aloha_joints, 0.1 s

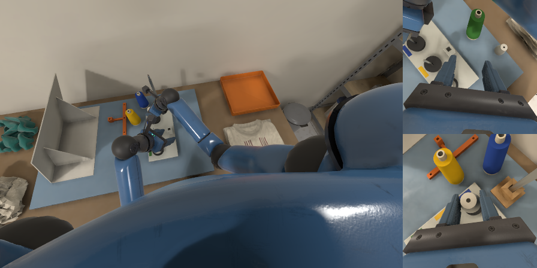R joints -27 21 87 19 -72 152, 582 125 117, 37 52 -77, 82 -57 0, 40. L joints -13 -13 139 23 -93 149, 389 65 174, 40 -50 -77, -79 -62 -1, 54. Torso joints 666. Base. Camera 79 0 792, 41 -12 -90, -27 -96 1
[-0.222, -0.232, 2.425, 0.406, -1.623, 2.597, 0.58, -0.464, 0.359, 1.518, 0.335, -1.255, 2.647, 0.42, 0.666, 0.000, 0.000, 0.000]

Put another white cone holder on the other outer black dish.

[-0.222, -0.232, 2.425, 0.405, -1.623, 2.597, 0.58, -0.464, 0.348, 1.475, 0.341, -1.203, 2.628, 0.36, 0.666, 0.000, 0.000, 0.000]
